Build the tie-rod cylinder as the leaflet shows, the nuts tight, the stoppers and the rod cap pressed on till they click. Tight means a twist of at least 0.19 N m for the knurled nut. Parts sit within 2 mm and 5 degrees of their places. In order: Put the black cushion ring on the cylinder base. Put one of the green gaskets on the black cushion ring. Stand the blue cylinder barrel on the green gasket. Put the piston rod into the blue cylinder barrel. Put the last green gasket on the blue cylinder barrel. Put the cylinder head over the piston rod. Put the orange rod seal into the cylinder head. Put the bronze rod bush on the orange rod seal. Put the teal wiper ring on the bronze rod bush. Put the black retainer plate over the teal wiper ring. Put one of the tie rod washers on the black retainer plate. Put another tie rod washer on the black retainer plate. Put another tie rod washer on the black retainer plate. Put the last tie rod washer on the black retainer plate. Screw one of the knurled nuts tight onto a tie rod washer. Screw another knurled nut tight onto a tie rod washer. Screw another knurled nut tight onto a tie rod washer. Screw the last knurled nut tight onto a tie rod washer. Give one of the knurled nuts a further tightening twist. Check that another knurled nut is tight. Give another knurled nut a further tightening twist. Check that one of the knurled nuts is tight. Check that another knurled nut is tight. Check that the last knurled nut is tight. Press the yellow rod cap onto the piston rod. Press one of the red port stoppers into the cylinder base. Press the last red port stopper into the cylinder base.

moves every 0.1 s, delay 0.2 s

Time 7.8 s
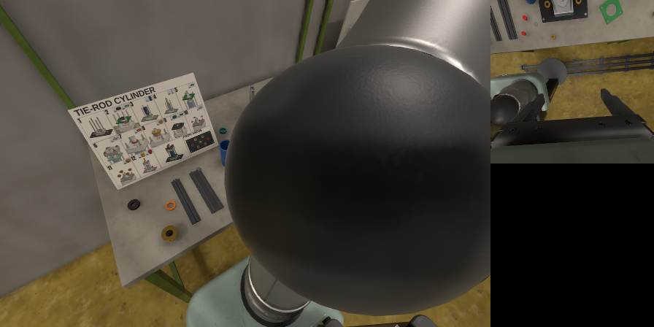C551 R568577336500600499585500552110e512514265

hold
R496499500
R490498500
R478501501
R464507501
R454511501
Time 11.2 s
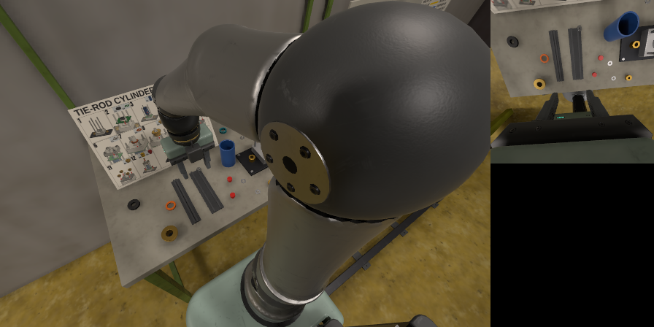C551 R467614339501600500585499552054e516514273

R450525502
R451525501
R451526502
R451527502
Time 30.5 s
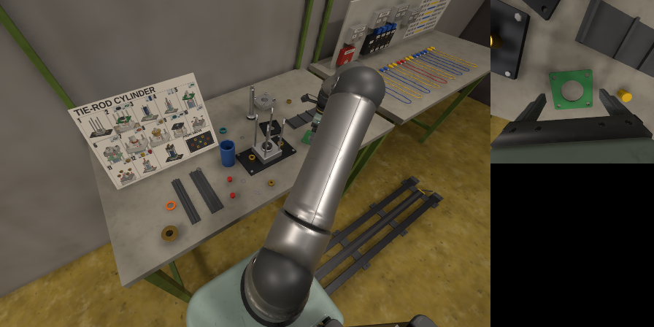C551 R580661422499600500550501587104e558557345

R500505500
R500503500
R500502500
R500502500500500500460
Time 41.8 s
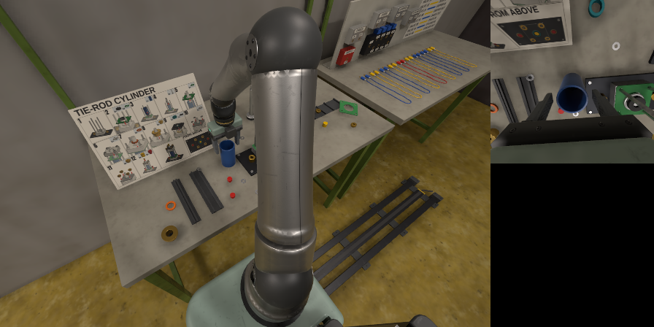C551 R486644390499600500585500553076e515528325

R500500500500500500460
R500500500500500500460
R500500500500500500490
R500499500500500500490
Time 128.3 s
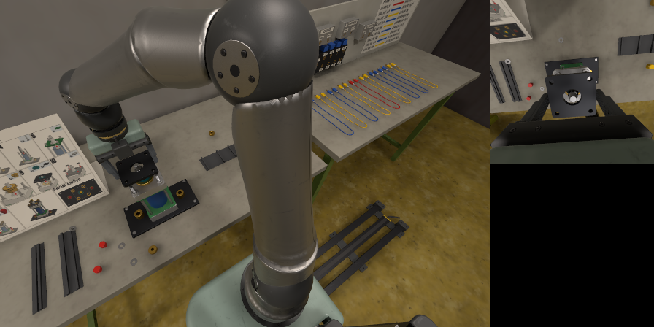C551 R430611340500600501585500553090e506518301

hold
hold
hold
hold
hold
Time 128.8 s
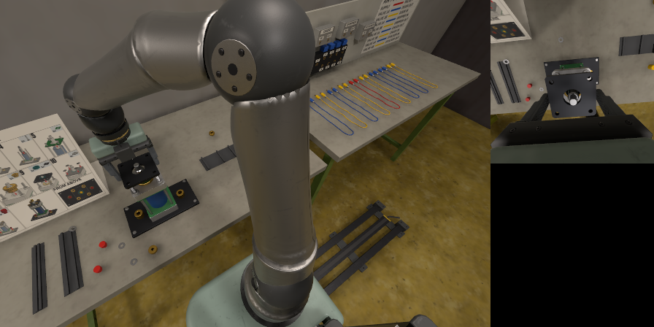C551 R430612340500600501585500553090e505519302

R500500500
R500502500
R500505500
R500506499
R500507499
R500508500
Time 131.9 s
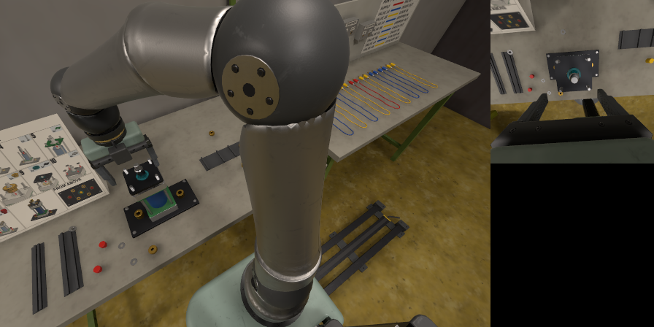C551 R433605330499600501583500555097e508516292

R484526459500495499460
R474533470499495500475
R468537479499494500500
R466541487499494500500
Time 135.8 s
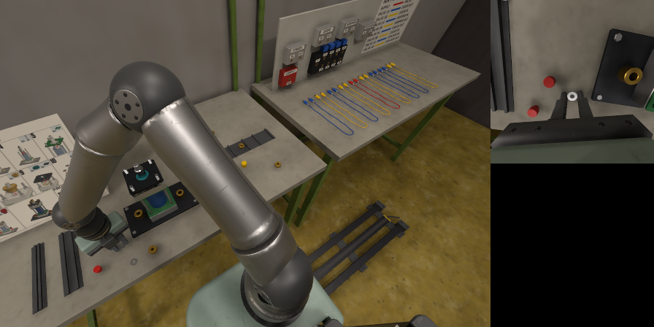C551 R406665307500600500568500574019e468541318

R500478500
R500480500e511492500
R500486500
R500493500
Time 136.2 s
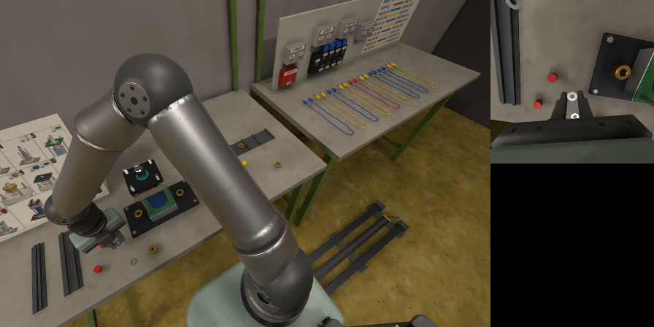C551 R406658307500600500568500574019e472538317

hold
R499500500
hold
R500499500
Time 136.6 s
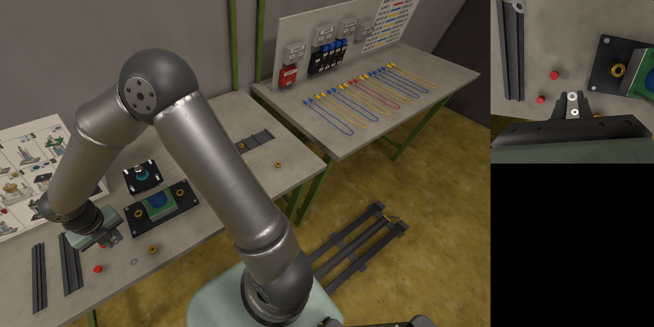C551 R406655306500600500568500574019e474536317

R500494501
R501486502
R502474506
R503464511
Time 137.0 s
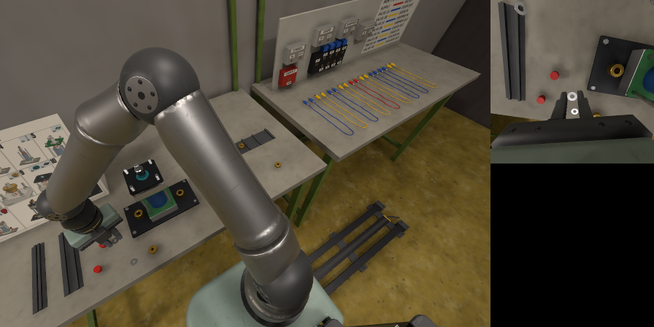C551 R406653307500600500568500574019e474536317

R505458517
R507456521
R508456525
R509457528e524490497
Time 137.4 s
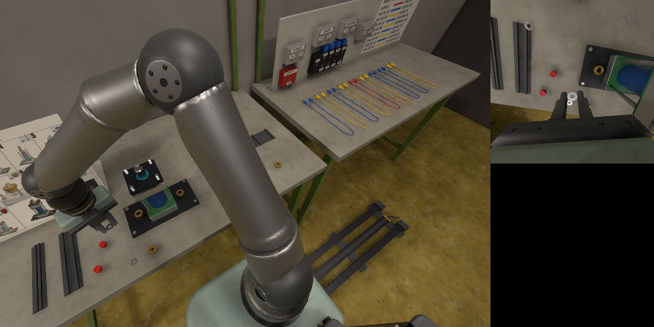C551 R408637313500600500568500574019e483530314

R510459530
R511462533
R511466534
R511471536
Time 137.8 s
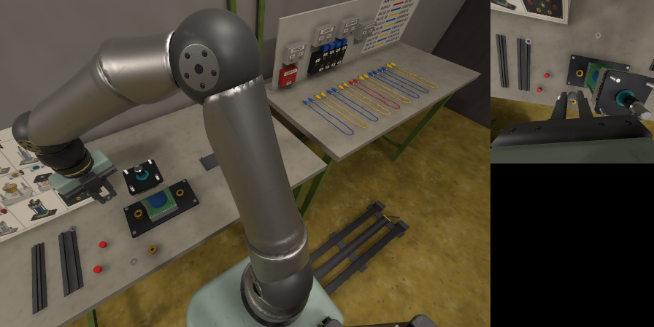C551 R412618325499600500568500574019e494525312

R510485533
R508500526
R504510516
R502512507
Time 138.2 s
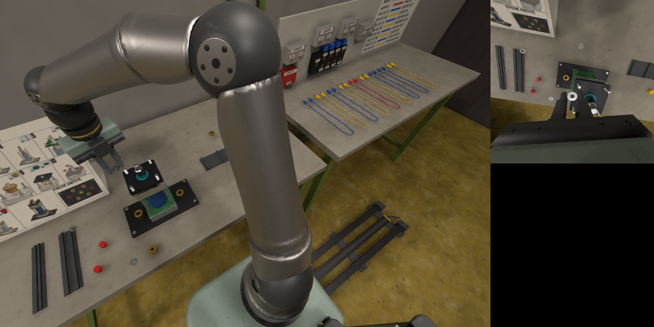C551 R417608340500600500568500574019e499523312

R501508502
hold
hold
hold
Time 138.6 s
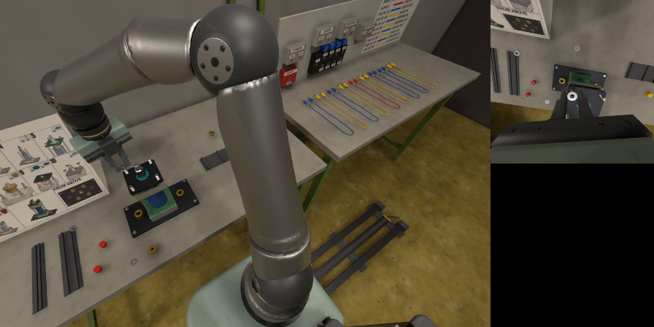C551 R418612343500600500568500574019e499524314

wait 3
R499502499
R499504499
R499505500
R500506500
R500508500
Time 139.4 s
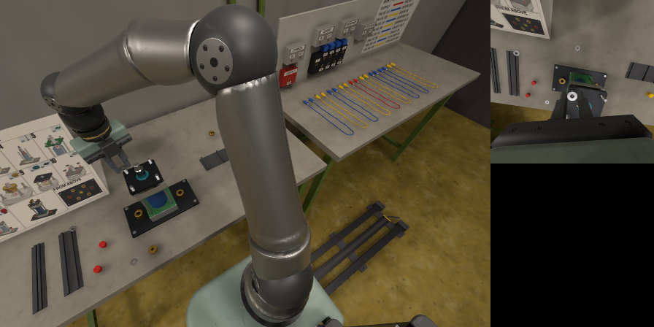C551 R418613342500600500568500574019e499525315

R500510499
R499512499
R499509500
R499505499
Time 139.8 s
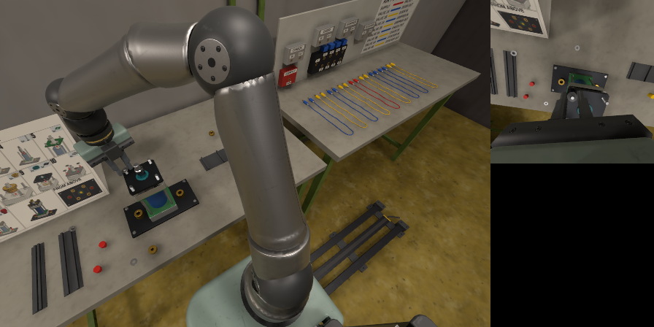C551 R418617343500600500568500573019e498525315

R499503499
R499502499
hold
hold
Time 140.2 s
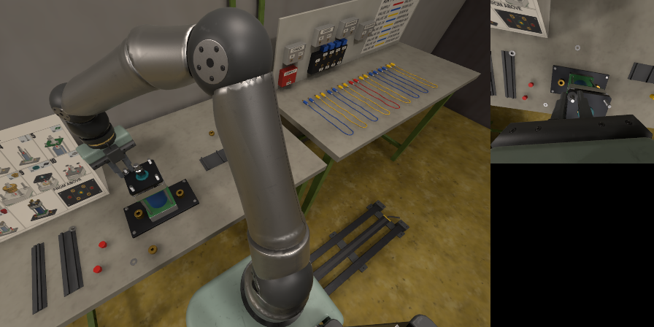C551 R418618343500600500568500573019e498526316

R499502500500500500515
R499502500500500500508
hold
hold
hold
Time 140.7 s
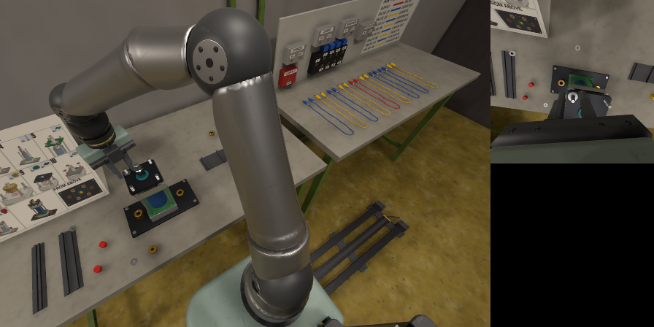C551 R418618343500600500568500573027e498526316

hold
R500496500
R499490501500501500500
R496482506500504500500e502500501
R493480512500508500505
R488493521500512500500
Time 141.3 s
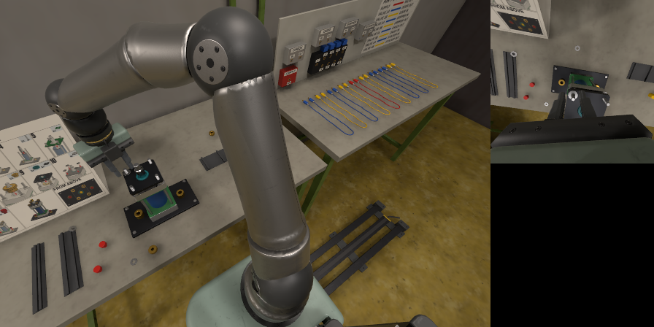C551 R417615343500600501569499573027e498525316

R483510527500515500500
R482526529500518500500
R484536526500520500500
R487542521500521501500
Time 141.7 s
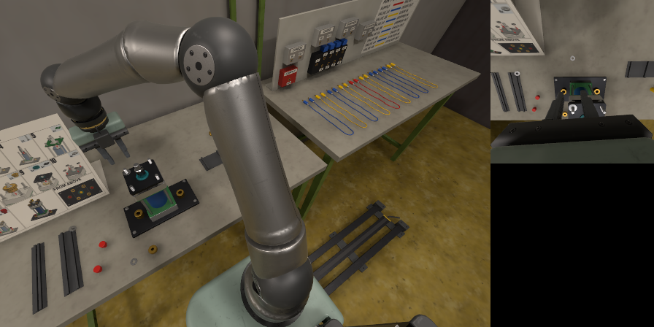C551 R412615353500600500582500557032e494529321

R489545518500521501500
R492546514501520500500e483520516
R494547511501520500500
R496544507500518501500
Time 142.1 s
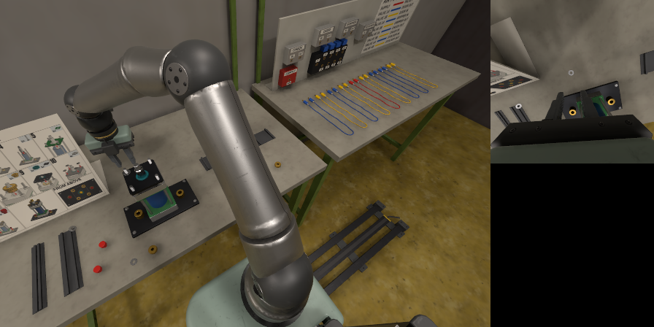C551 R406634362500600500596500529032e484539329

R497538503500514501500
R499527502501508500500
R500517501501503500500
R500508500
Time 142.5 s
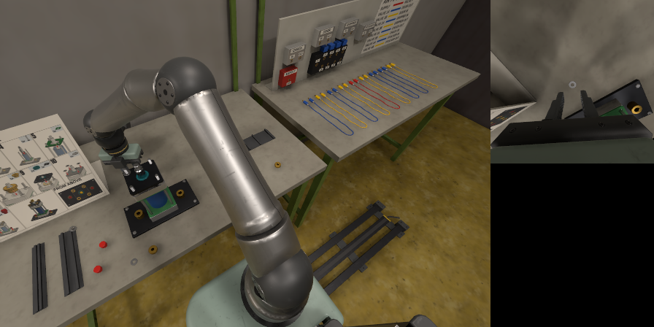C551 R405652364500600500600500505032e478547334

hold
hold
hold
hold
hold
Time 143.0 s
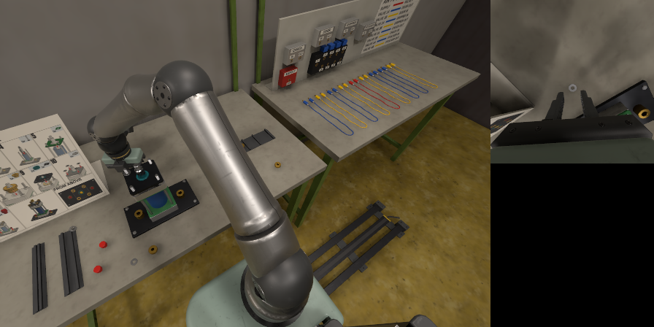C551 R405655365500600501600500504032e476549335

hold
R501506500
R501512500
R500518500
R500520500
R500516501
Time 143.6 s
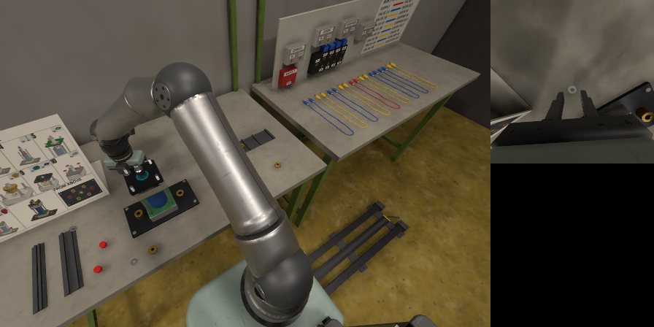C551 R405659365500600501600500504032e475550335

R501509501
R500504500
R500503500
R500502500
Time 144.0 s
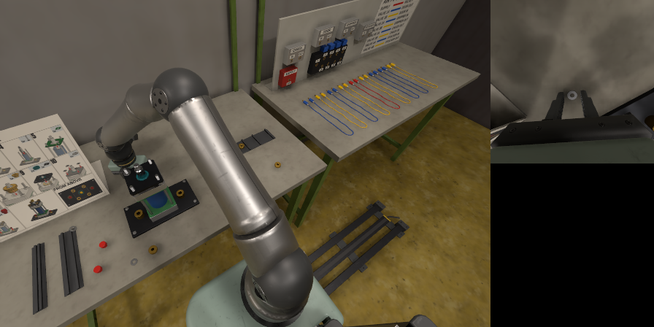C551 R405665365500600500600500504032e473553337

R500501500
R500501500500500500484
hold
hold
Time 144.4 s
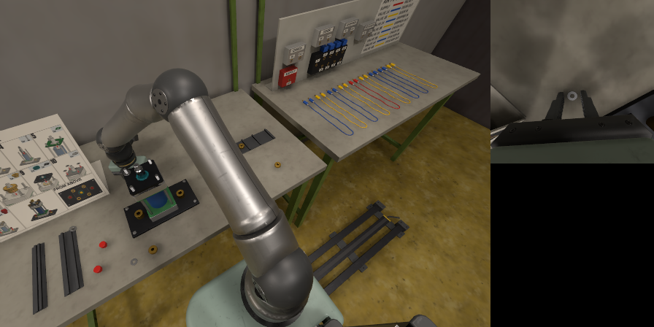C551 R405665365500600501600500504032e473553337

hold
hold
R500497500
R500492500
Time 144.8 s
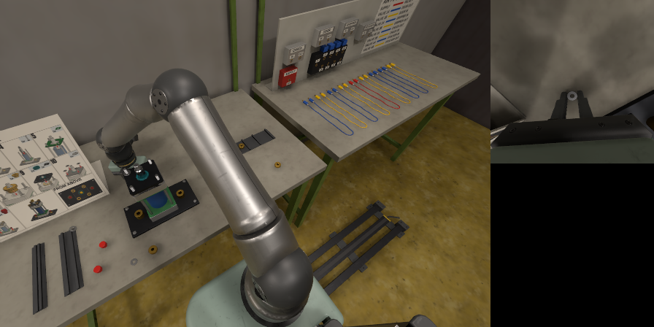C551 R405665365500600501600500504019e473553337

R500484500
R500478500
R500480500e508492498
R500486500
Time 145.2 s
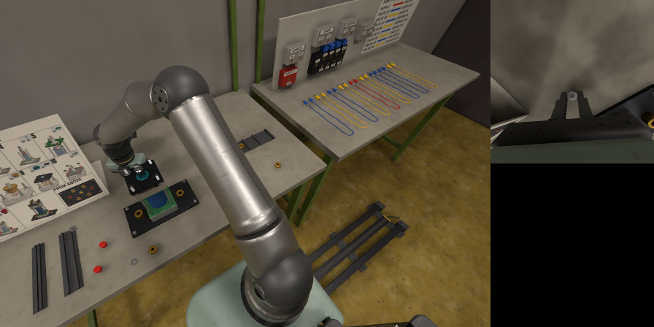C551 R405660365500600501600500504019e474551336

R500493500
hold
R500500500
hold
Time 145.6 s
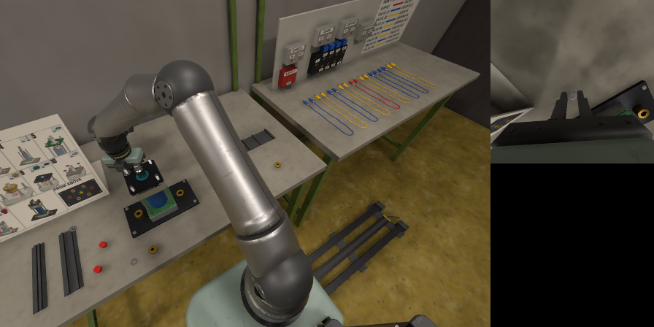C551 R405655365500600501600500504019e476549335

R500499500
R500494500
R501487499500499500500
R505476498500496500500
R508466497500492500500
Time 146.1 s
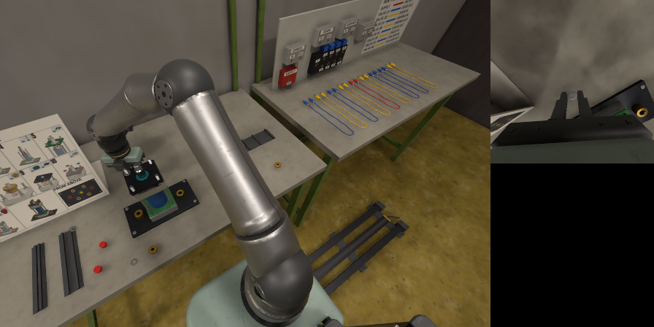C551 R405653364500600501600500504019e477548335

R512458494500489500500
R516455492499488500500
R520455490499487499500
R522457490500487499500e527478483
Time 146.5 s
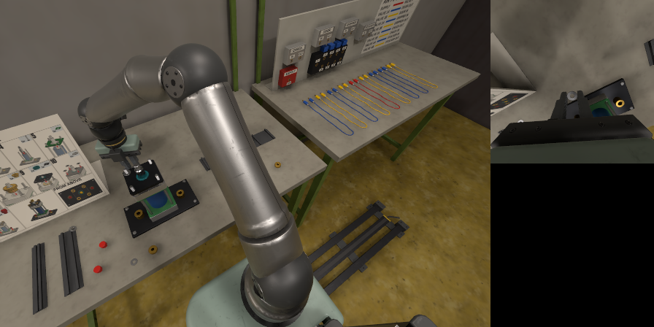C551 R409637362499600501598500517019e483541330

R524458489500487500500
R526460488500487500500
R527464486499487499500
R528470486499488499500
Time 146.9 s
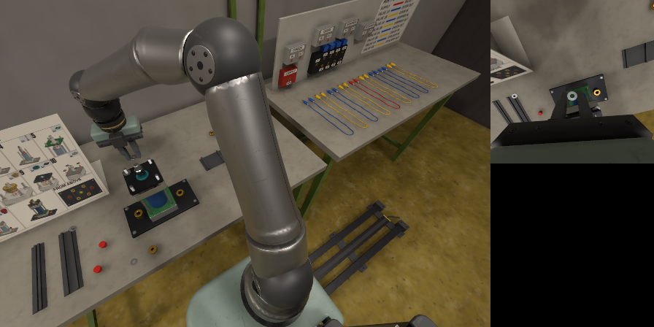C551 R419618358499600501593500537019e495530322

R525485489500491499500
R520501491500494499500
R511510495499496500500
R505511498
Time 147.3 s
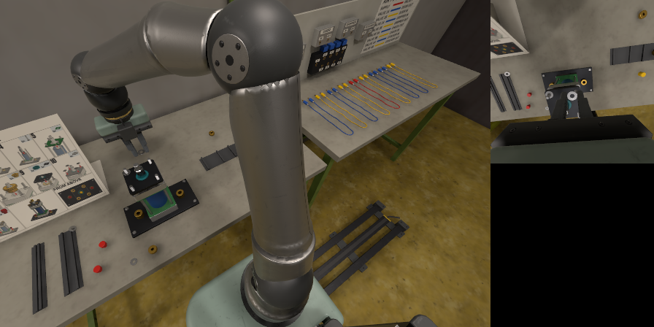C551 R430608352500600501586499551019e505522311

R501507499
R500503500
hold
hold
